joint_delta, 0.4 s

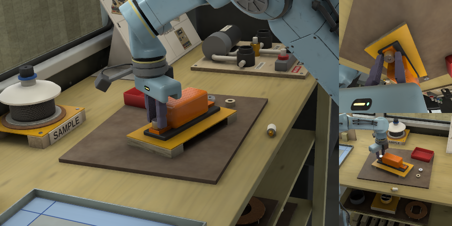R joints -30 36 -55 96 10 77 67, 565 -53 928, 1 0 -100, 84 -54 1, 27. Torso joints 395. Camera 97 807 1331, 42 -83 -38, -90 -43 -6

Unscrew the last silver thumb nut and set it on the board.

R526475559503468476371492
